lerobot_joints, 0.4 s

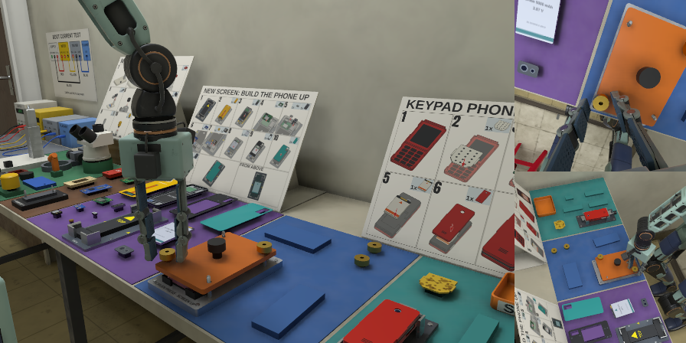R joints -46 31 -38 131 39 30 123, 375 78 64, 0 0 -100, 56 -83 0, 39. Torso joints 327. Base. Camera 11 -464 366, 71 65 -27, 67 -74 -3
{"j1.pos": -46.3, "j2.pos": 30.7, "j3.pos": -37.9, "j4.pos": 131.3, "j5.pos": 39.4, "j6.pos": 29.7, "j7.pos": 122.6, "grip.pos": 28, "t1.pos": 327.0, "forward.pos": 0.0, "left.pos": 0.0, "turn_left.pos": 0.0}

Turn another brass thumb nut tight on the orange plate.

{"j1.pos": -35.0, "j2.pos": 27.4, "j3.pos": -25.1, "j4.pos": 131.3, "j5.pos": 26.6, "j6.pos": 26.0, "j7.pos": 82.0, "grip.pos": 28, "t1.pos": 326.9, "forward.pos": 0.0, "left.pos": 0.0, "turn_left.pos": 0.0}
